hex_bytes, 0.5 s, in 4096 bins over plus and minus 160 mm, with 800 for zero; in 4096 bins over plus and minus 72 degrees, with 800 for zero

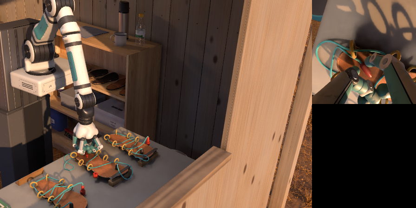R -249 928 1428, 0 100 0, 48 0 -88, 37, tips 0 25 107, 15 -5 147, 16 22 108, -16 22 108, -15 -4 147. Base. Camera 975, 3 43 90, 100 -7 0

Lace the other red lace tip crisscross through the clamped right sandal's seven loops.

8057FF818800800800C558008057F67D28087FF80080080080080080083580C800800800800
